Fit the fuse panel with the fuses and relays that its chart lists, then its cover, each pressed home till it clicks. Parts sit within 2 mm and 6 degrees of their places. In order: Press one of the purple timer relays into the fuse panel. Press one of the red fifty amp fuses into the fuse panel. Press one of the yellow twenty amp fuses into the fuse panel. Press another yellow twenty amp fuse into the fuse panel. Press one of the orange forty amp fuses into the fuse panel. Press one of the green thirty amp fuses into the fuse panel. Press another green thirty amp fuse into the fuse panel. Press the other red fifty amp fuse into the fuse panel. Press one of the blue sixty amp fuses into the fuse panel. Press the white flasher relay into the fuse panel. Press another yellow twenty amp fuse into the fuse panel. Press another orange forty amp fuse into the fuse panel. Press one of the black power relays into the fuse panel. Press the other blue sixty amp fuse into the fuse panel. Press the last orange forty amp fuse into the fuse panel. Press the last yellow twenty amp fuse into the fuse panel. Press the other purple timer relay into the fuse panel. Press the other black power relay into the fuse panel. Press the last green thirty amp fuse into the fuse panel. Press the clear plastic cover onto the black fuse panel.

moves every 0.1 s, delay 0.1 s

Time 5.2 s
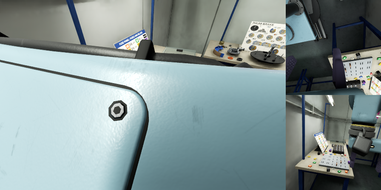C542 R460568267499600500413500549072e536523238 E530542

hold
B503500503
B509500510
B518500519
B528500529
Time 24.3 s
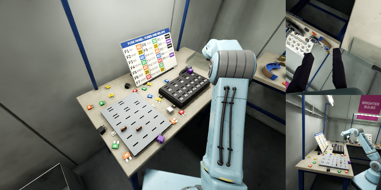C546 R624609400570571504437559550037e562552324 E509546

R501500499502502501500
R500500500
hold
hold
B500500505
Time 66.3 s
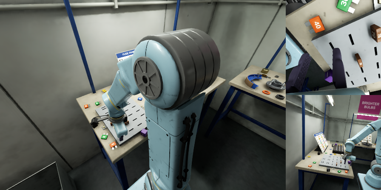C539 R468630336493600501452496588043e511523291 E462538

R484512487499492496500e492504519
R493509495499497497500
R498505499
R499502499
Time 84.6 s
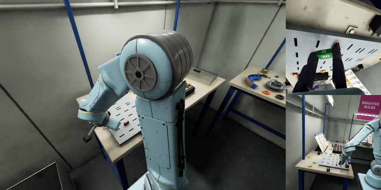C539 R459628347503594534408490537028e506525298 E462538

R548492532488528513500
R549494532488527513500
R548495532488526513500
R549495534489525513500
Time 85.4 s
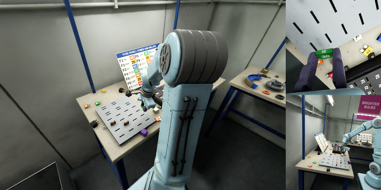C539 R502623377478597509468484593028e522526305 E462538

R551497538500518515500
R550497538502517516500
R549497538503516517500e540517521
R550498539504516518500e545520520
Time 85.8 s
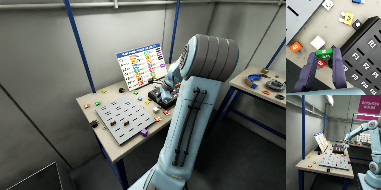C539 R524621394459589518499480598028e536531316 E462538

R550498539504517520500
R549497539504517522500
R548498538504518522500
R548498538504520523500
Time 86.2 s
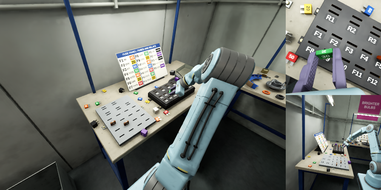C539 R546620411440572535530480593028e555541325 E462538

R548499538504522523500e541533511
R549500539504524522500
R544500535504523519500
R536501529503519516500
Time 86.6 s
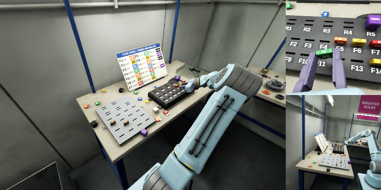C539 R568620428436548560564491576028e573555330 E462538

R526503520502514511500
R515504513501509506500
R505503506500505503500
hold
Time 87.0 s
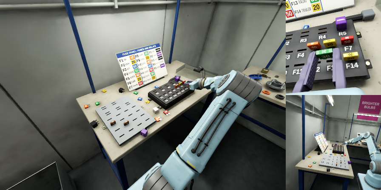C539 R579621436442537572578500563028e579563333 E462538

R499500500
hold
hold
hold
R499505501
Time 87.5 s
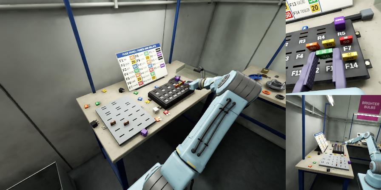C539 R579621436443537573579500562028e579563333 E462538

R499510501501499500500
R500512501
R500512500
R500512500
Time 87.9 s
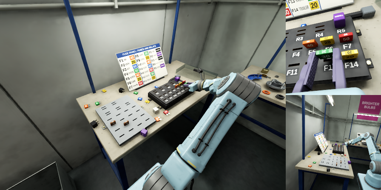C539 R578625437442537573578499563028e580565334 E462538

R500511500
R500512500499500499500
R500512500498500499500
R500511500
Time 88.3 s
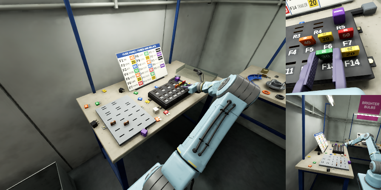C538 R578628437442536573578500562028e582568335 E462538

R500511500498500498500
hold
hold
R500504500499500499500
R500501500500500500510
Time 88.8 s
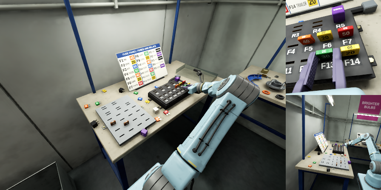C538 R578629437442536573578500562028e582568335 E462538

R500500500
hold
hold
R500498500
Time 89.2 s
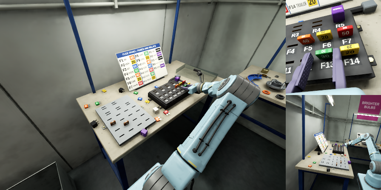C539 R578629436442536573578500562038e582568335 E462538

R503494497
R505489494500499499500
R505482489499497496500
R500478486499494492500e492482489
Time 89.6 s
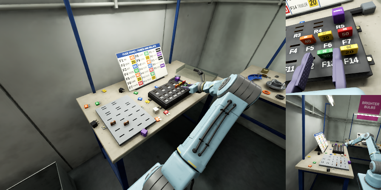C539 R579627435442537573578500563038e581566334 E462538

R482484488497487482500e481479496
R463494494495479473500e468478508
R451500498495476469500
R450502497495476468500
